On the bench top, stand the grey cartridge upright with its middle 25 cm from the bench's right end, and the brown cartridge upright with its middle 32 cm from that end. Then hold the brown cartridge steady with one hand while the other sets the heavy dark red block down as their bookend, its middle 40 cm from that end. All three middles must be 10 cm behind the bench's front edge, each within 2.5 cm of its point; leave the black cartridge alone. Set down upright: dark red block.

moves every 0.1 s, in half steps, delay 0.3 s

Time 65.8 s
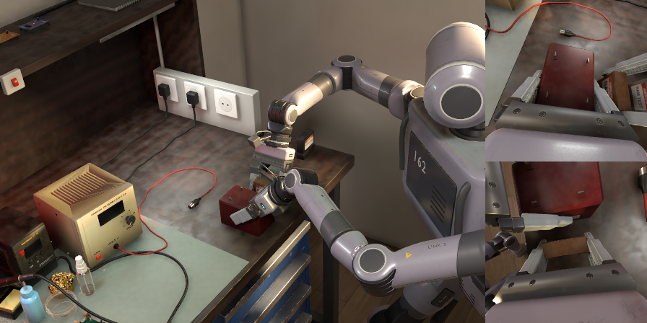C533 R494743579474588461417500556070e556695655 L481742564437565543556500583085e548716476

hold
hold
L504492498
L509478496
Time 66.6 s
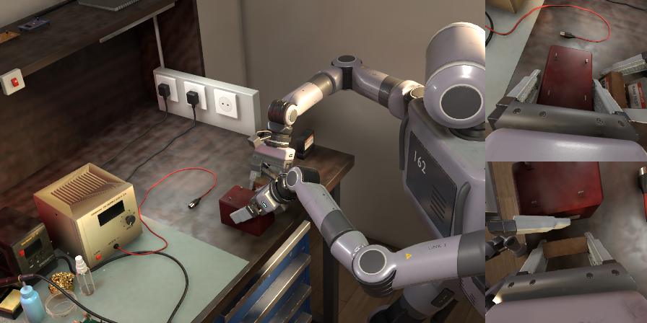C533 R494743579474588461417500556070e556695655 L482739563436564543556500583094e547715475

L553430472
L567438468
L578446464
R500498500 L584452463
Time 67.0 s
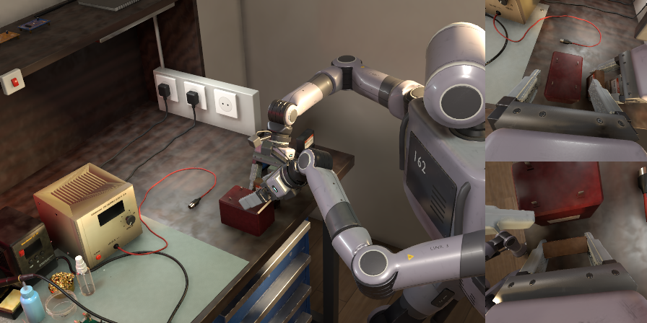C533 R494743579474588461417500556083e556695655 L490724558436564543556500583094e546710469

R501490502 L579458466
R504482503 L568468471
R505468506 L550478480
R507454510 L533486486
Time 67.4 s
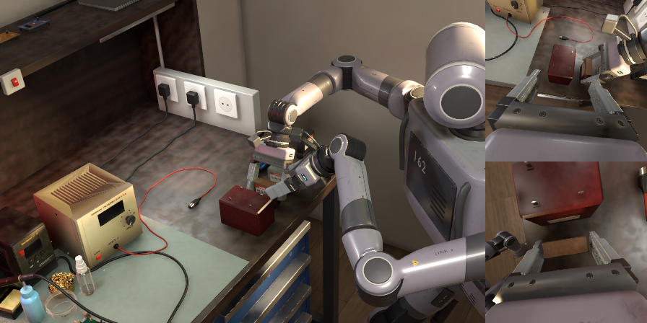C533 R494742579474588461417500556086e556695655 L507712550436564543556500583094e545707461

R508442512 L515492495
R509434514500500500508 L504498498
R507436514
R506446513
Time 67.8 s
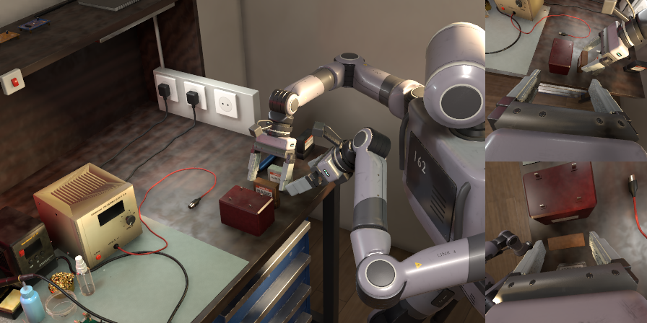C533 R495734581474588461417499556086e558694655 L517708545436564543556500583094e545705458

R506460508
R504474505
R501488502
hold
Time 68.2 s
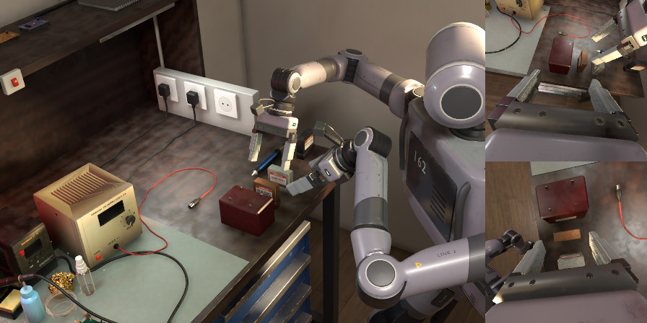C533 R497721584473588461417499556086e559691656 L517708545436564543556500583094e545705458

hold
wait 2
R510496497
R522492496
R540486492
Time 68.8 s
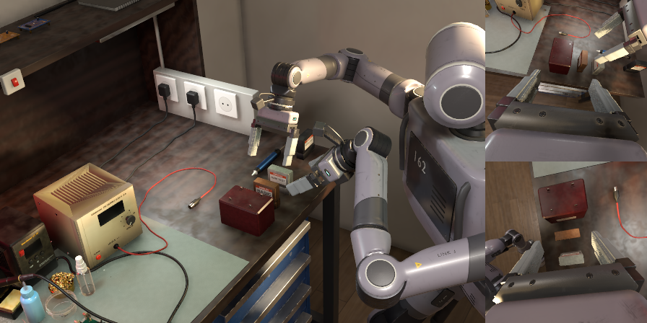C533 R497719584474588461417500556094e559691656 L517708545436564543556500583094e545705458

R557482485
R574478482
R581476483
R576478483
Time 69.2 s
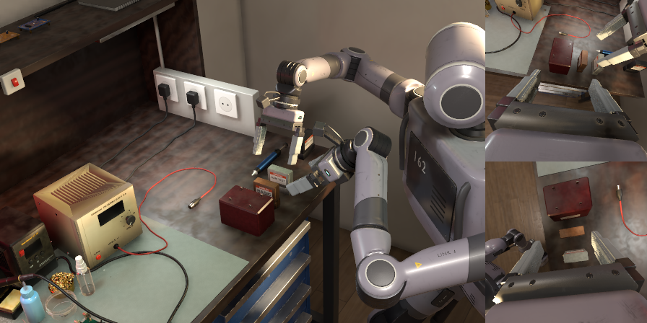C533 R502717583473588461417499556094e561690657 L517708545436564543556500583094e545705458

R564482485
R546486489501498497500
R530492494
R514496497
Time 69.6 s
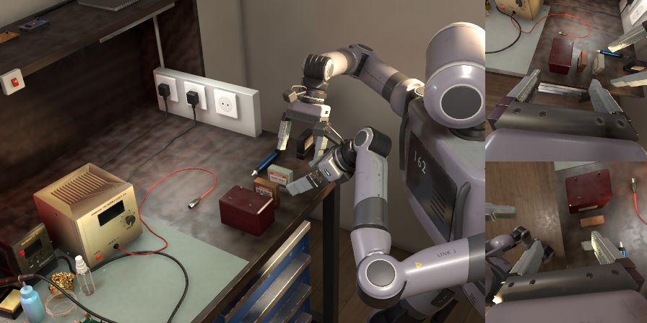C533 R518712579473588461417499556094e566689659 L517708545436564543556500583094e545705458

R504498498
hold
hold
hold
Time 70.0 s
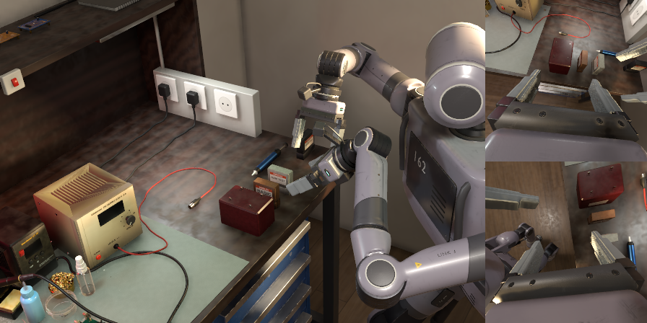C533 R525710577474589462417500555094e567689660 L517708545436564543556500583094e545705458

hold
hold
hold
hold
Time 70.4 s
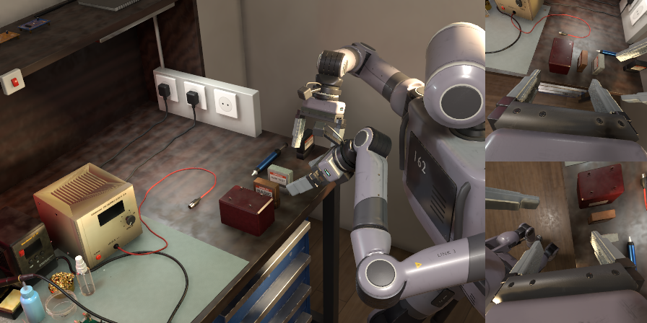C533 R525710577474589461417500555094e567689660 L517708545436564543556500583094e545705458

hold
hold
hold
hold
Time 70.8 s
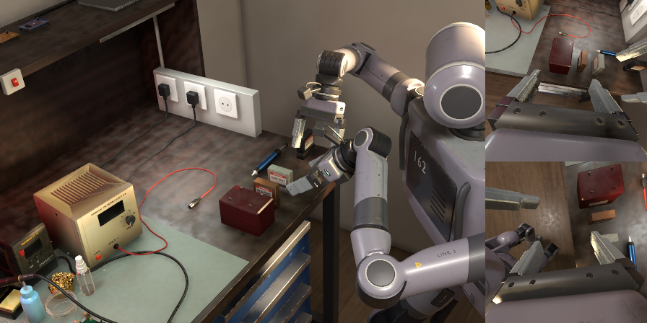C533 R525710577474589461417500555094e567689660 L517708545436564543556500583094e545705458

done
